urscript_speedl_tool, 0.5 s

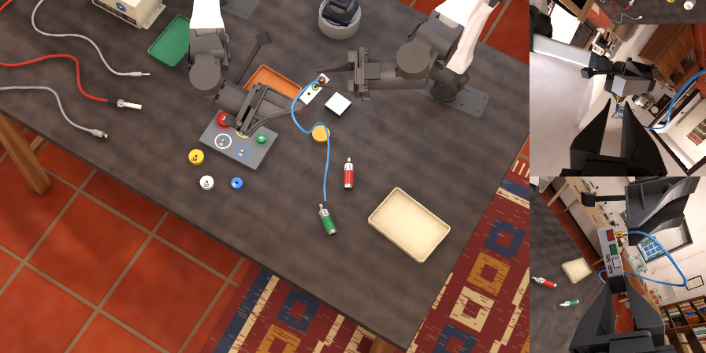R 45 1495 818, 89 13 -44, -4 -93 -36, 21. L 91 1445 848, -99 14 7, -1 39 -92, 23. Camera 1799, -1 91 41, 100 1 0

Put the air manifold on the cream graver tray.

speedl(in_tool([0.056, 0.012, -0.061, -0.03, -1.14, -0.05]), a=5) # right
rq_move(216) # right
speedl(in_tool([0.014, -0.009, 0.001, -1.38, -0.12, -0.15]), a=5) # left
rq_move(178) # left
